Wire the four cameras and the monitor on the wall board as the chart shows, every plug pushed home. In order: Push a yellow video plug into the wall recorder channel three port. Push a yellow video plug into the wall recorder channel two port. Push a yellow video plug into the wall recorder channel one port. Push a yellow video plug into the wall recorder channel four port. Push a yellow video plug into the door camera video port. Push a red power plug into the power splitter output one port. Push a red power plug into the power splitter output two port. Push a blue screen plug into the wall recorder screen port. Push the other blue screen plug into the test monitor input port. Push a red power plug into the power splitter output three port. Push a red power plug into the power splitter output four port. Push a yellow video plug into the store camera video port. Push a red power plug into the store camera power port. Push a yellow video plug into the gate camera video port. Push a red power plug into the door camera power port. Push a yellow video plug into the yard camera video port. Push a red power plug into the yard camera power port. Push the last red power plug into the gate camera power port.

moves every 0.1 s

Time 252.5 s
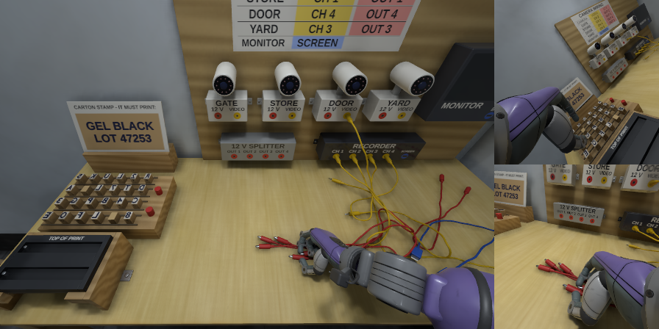C543 R529628306455589501499499600003t518533607i518559607m507543565r490542558e612569239 L382572300514593535466538414017t515476624i516431625m506457574r490460566e381555194 E500543

Rm500501498r500501498
hold
Rm500501499r500501498
Rm500501499
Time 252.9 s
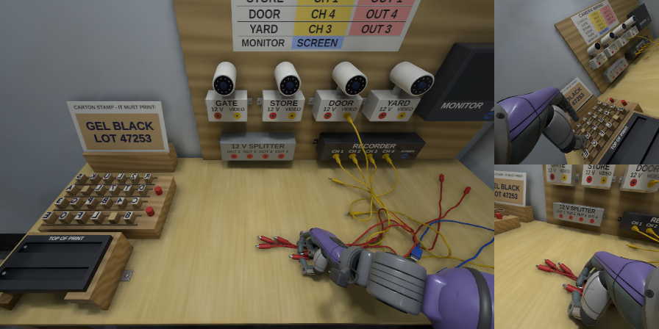C543 R529628306455589501499499600004t518533607i518559607m507544563r490543556e612569239 L382572300514593535466538414017t515476624i516431625m506457574r490460566e381555194 E500543

hold
hold
hold
hold
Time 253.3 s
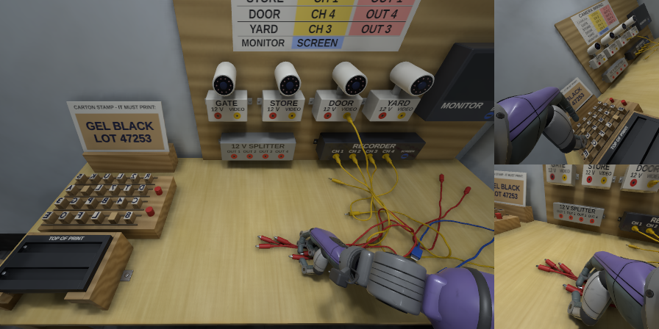C543 R529628306455589501499499600004t518533607i518558607m507545562r490543556e612569239 L382572300514593535466538414017t515476624i516431625m506457574r490460566e381555194 E500543

hold
hold
hold
hold
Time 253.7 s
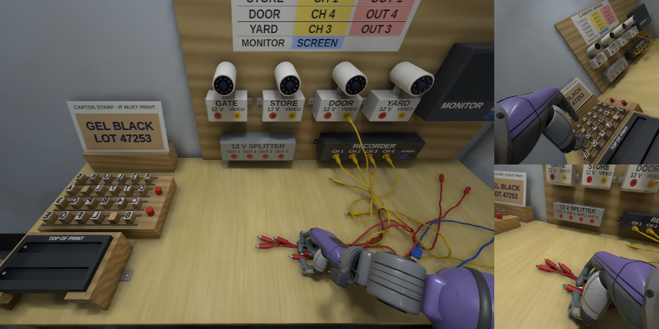C543 R529628306455589501499499600004t518533607i518558607m507545562r490543556e612569239 L382572300514593535466538414017t515476624i516431625m506457574r490460566e381555194 E500543

hold
hold
hold
hold
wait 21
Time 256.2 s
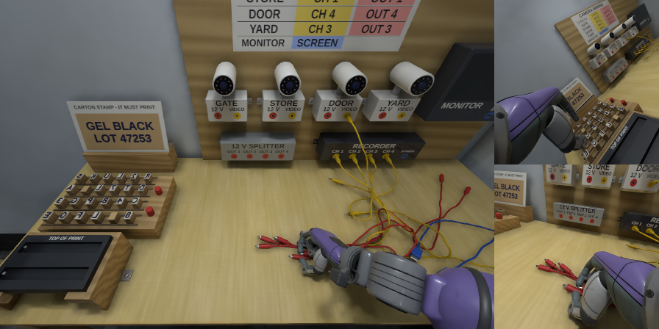C543 R529628306455589501499499600004t518533607i518558607m507545562r490543556e612569239 L382572300514593535466538414017t515476624i516431625m506457574r490460566e381555194 E500543

R502500498
R501492498
R501483499i502489494e505489504
R500477500t501512494e506486505
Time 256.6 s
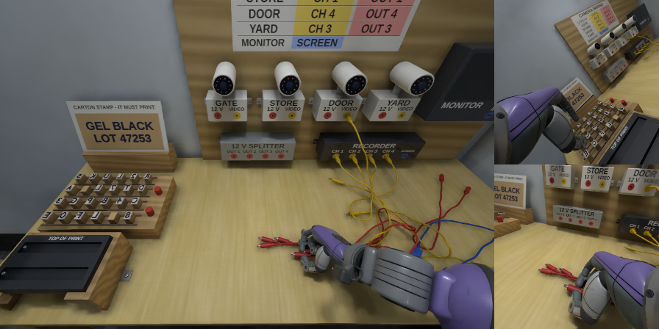C543 R529623305455589501500499600002t518534606i519557607m507545562r490543555e613566240 L382572299513593535466538414017t515476624i516431625m506457574r490460566e381554194 E500543

R500480500t501510496i502491496
R500489500t501509496i502492496
hold
Ri501492495
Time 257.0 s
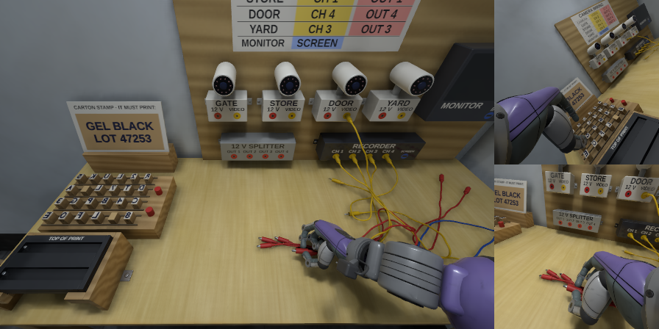C543 R529619305455589500500500600001t518535607i520556608m507545562r490543555e614564240 L382572300513593535466538414017t515476624i516431625m506457574r490460566e381555194 E500543

hold
R499496502
R498486505498502501500t501510495i501491495
R494480513494506502500t501510494
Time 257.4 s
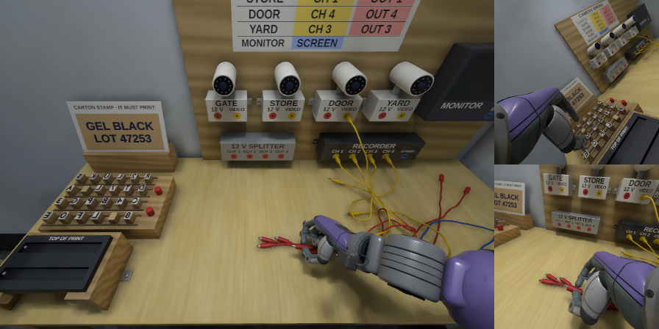C543 R529616306454589500501501600001t518535607i519556608m507545562r490543555e614563242 L382572300513593535466538414017t515476624i516431625m506457574r490460566e381555194 E500543

R488484527488512505500
R482488540483517507500i502490494
R479489545481519508500
R478489544481520508500e462514547
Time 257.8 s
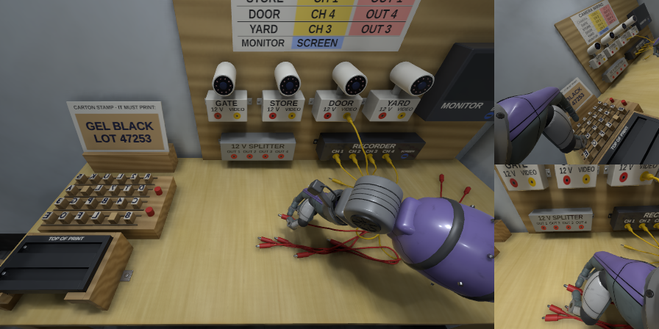C543 R520609323443582490525528592001t518534607i519556608m507545562r490543555e603571257 L382572300513593535466538414017t515476624i516431625m506457574r490460566e381555194 E500543

R478489544480520508500
R477489542481520509500
R478491538482520510500
R479492534483520512500
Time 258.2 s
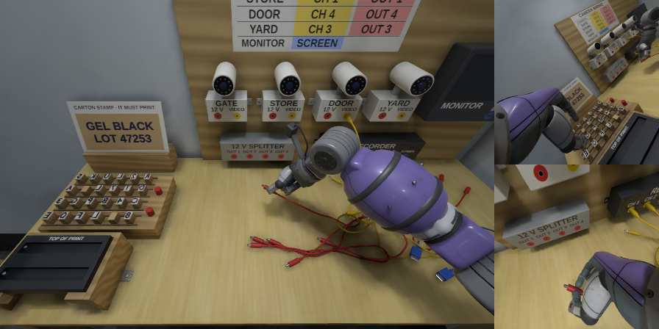C543 R510604341429569487544558569001t518534607i519556608m507545562r490543555e586574274 L382572300513593535466538414017t515476624i516431625m506457574r490460566e381555194 E500543

R478493531484521513500
R478495527485521514500
R478497522486520516500
R479498518488520517500
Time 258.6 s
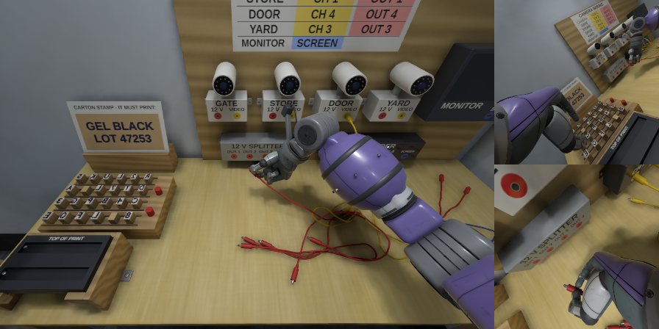C543 R500601351414551495545579542001t518534607i519556608m507545562r490543555e572575282 L382572300513593535466538414017t515476624i516431625m506457574r490460566e381555194 E500543

R479499513489521518500
R478500510490521519500e487512495
R478500508491520519500
R478501508491520519500
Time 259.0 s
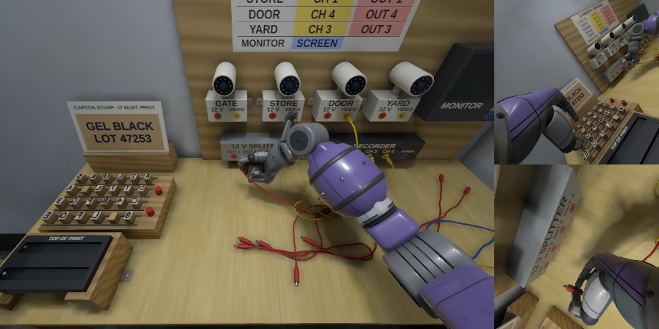C543 R489600357405523520526596513001t518534607i519556608m507545562r490543555e565580281 L382572300513593535466538414017t515476624i516431625m506457574r490460566e381555194 E500543

R478505510491520519500
R482511514493517515500
R489520519496510509500t501512494i502489494
R495524521499504504500
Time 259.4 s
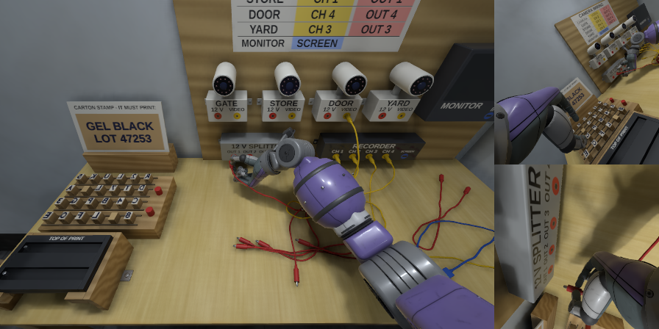C543 R483606365408508538509600500001t518535607i519556608m507545562r490543555e556585278 L382572300513593535466538414017t515476624i516431625m506457574r490460566e381555194 E500543

R499519518500502501500
R500513513
R500506508
R500502503
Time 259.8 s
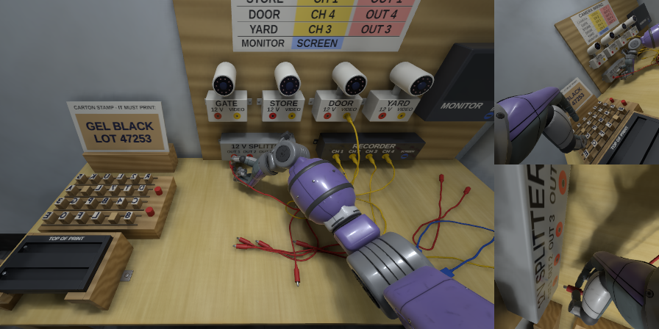C543 R482611370408508539508600500001t518535607i519556608m507545562r490543555e552583281 L382572300513593535466538414017t515476624i516431625m506457574r490460566e381555194 E500543

hold
hold
hold
R501500503501504500500t501514492i502487492
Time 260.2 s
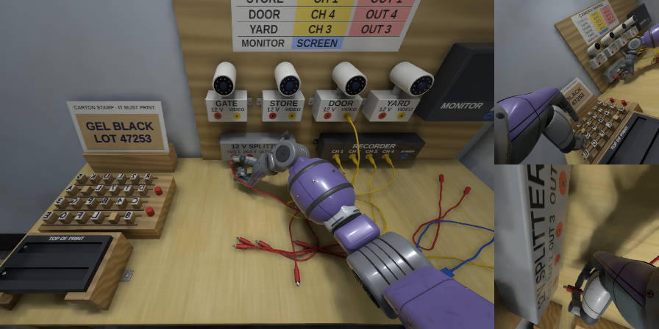C543 R482611370408508540509600500001t518535607i519556608m507545562r490543555e552583281 L382572300513593535466538414017t515476624i516431625m506457574r490460566e381555194 E500543

R502500505503508500500t501515491i503486491
R502500505503509500500t501516491
R502500506503509500500i501486491
R501500506502507500500
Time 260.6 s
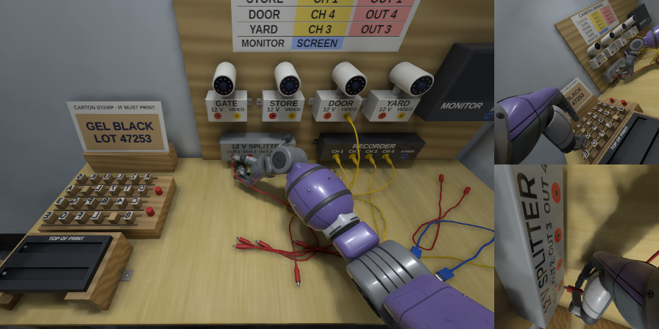C543 R483611373414506550509600503001t517535607i519556608m507545562r490543555e551585279 L382572300514593535466538414017t515476624i516431625m506457574r490460566e381555194 E500543

R501500506
R500499507
R500499506
R500499504
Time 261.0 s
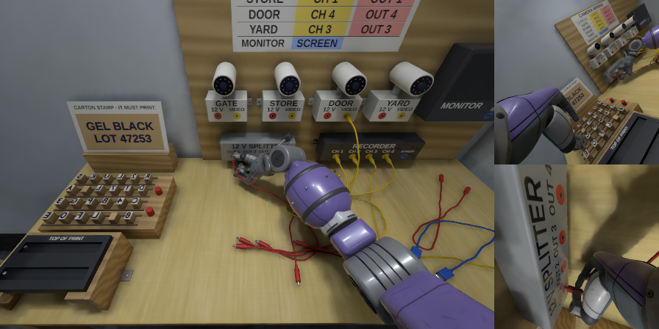C543 R484610376415506553509600503001t517535607i518556608m507545562r490543555e550584280 L382572300513593535466538414017t515476624i516431625m506457574r490460566e381555194 E500543

hold
hold
R499500502t503518489i504483489
Rt503519488i504482488
R499500503t503520488
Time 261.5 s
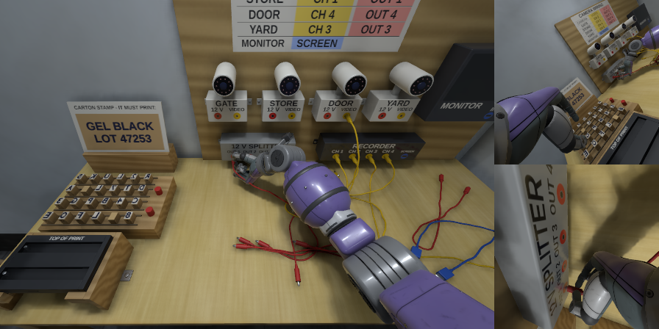C543 R483611376415506553509600503001t517535607i518556608m507545562r490543555e550584280 L382572300513593535466538414017t515476624i516431625m506457574r490460566e381555194 E500543

R499499505
R500499506
R500499507
R500498507
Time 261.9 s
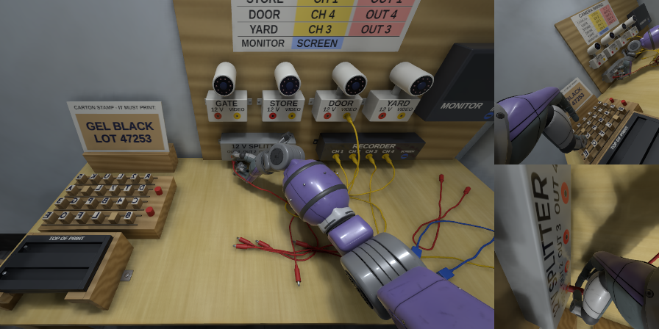C543 R483611377415506553509600503000t516536607i518557609m507545562r490543555e549583281 L382572300513593535466538414017t515476624i516431625m506457574r490460566e381555194 E500543

R500497506
R500497505
hold
hold
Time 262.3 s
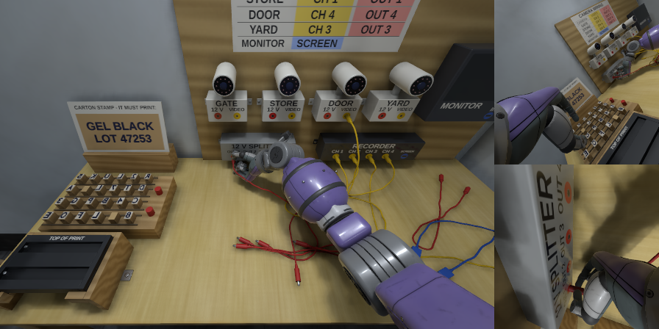C543 R483611378415506552509600503000t516536606i518557609m507545562r490543555e548582282 L382572300513593535466538414017t515476624i516431625m506457574r490460566e381555194 E500543

R500499502t504516490i504483488m500500501r500500501
R500500501500500500500t503507495i502493494m500499505r500498505
R500500500t502496500i500505498m500499506r500497509
R502500499t501491502i499510499m500498508r500499507
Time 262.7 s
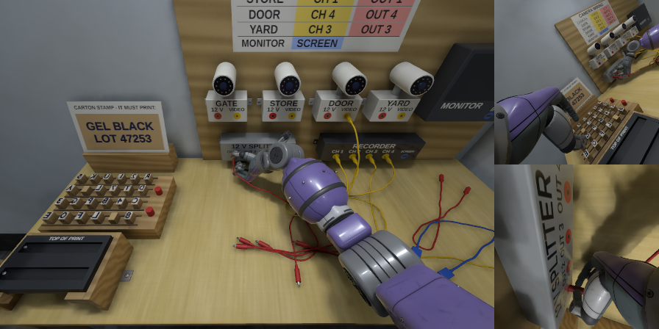C543 R483610378415506553509600503002t517535605i519559607m507544568r490541562e548582282 L382572300514593535466538414017t515476624i516431625m506457574r490460566e381555194 E500543

R507500495t501490503i498511500m499499507r500499507
R512499488t500493500i499507500m499500506r500500505
R516494479t500498499i500502500r500499502e525512484
R516488472500499500500i500499500
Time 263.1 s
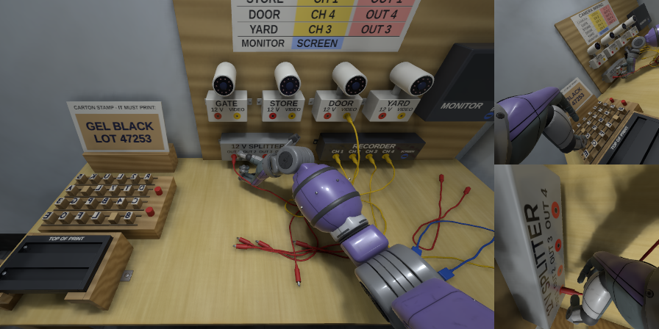C543 R489609371415506553509600503014t517526607i518568607m506543574r490540567e555586278 L382572300514593535466538414017t515476624i516431625m506457574r490460566e381555194 E500543

R516482465500497499500t500501500
R514477462501494497500
R511472462502485494500
R508470467502477490500
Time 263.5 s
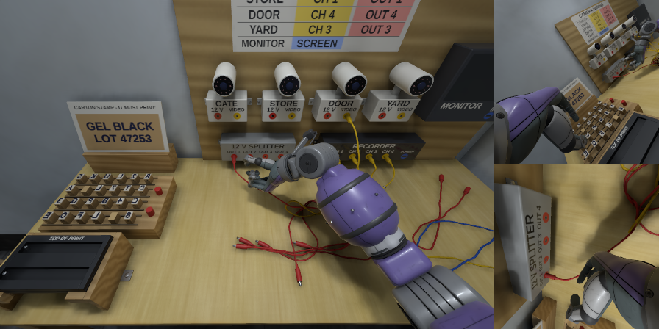C543 R494600356410510543514599505013t517527607i517567608m506543574r490540566e568589271 L382572300514593535466538414017t515476624i516431625m506457574r490460566e381555194 E500543

R507471472503474488500
R506471474503472487500
R505473477504472488500
R506475478505472489500
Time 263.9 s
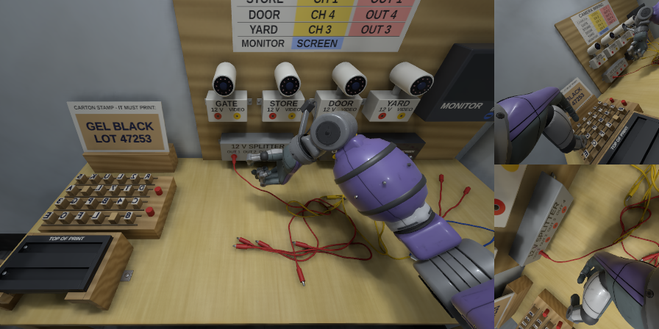C543 R497588343404527507528594519013t517527607i517567608m506543574r490540566e575579277 L382572300514593535466538414017t515476624i516431625m506457574r490460566e381555194 E500543

R506479479507472490500
R508482481509472492500
R509486483510472494500
R509491485511473496500
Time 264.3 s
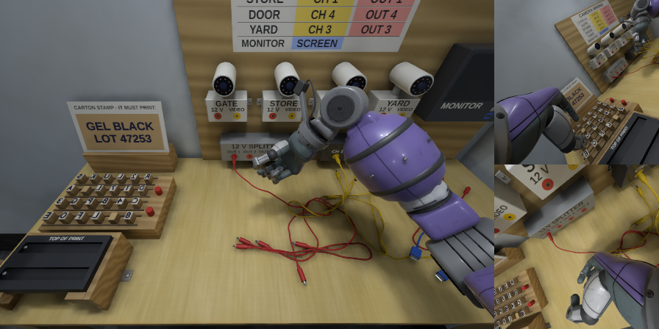C543 R501581332414541469525585546013t517527607i517567608m506543574r490540566e578572281 L382572300514593535466538414017t515476624i516431625m506457574r490460566e381555194 E500543

R510494487513474498500
R511497488514474499500e511493498
R511498488515473500500e511494497
R510499488514474500500
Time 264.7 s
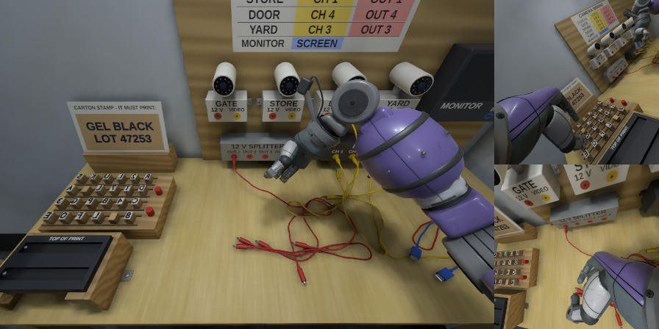C543 R506580326431551448503573569013t517527607i517567608m506543574r490540566e582569281 L382572300514593535466538414017t515476624i516431625m506457574r490460566e381555194 E500543

R510499488514474500500
R511499488514474501500
R511498488515474501500
R511498487515474500500
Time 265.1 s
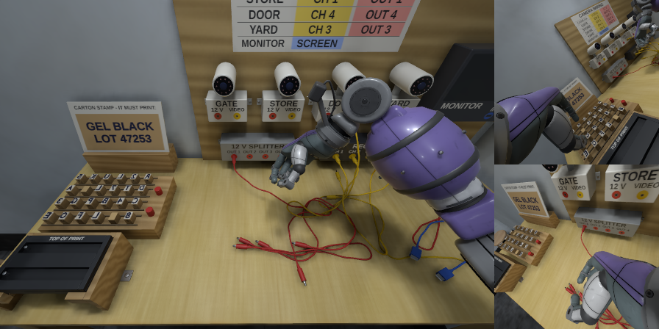C543 R512580320453564439473556578013t517527607i517567608m506543574r490540566e586568279 L382572300514593535466538414017t515476624i516431625m506457574r490460566e381555194 E500543

R510499486514473500500
R510499486514474500500
R510500486514474501500
R510502486514474501500
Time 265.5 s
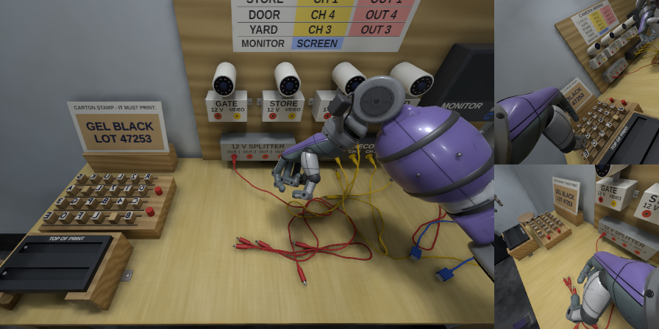C543 R518580314478577440442539572013t517527607i517567608m506543574r490540566e589567278 L382572300514593535466538414017t515476624i516431625m506457574r490460566e381555194 E500543

R510508486513474503500
R509515487511473505500
R508524487510473507500
R507532488509473508500
